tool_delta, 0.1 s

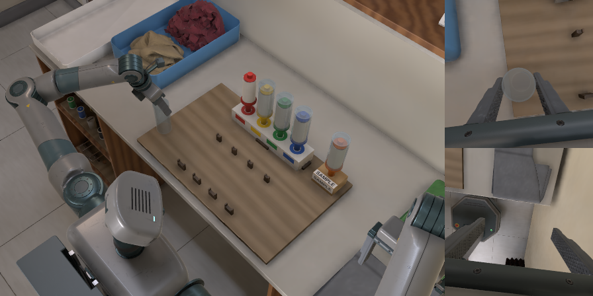R 340 983 404, 0 100 0, 68 0 -74, 128. L -216 1320 1183, 25 94 24, 68 0 -73, 57. Base. Camera 1461, 0 80 60, 100 0 0

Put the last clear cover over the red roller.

R500500500 L521506465500500500498 B500500500
